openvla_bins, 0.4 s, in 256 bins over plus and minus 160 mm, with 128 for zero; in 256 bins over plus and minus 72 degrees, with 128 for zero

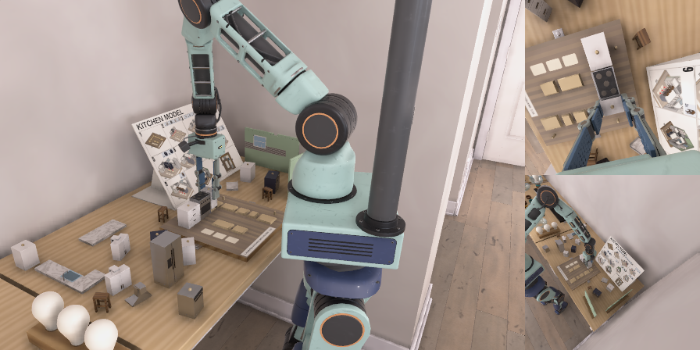R -167 47 1298, -1 91 41, -87 -22 44, 39. Base. Camera 662, 1 -91 -41

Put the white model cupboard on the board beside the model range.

127 135 131 128 128 128 62 128 128 128
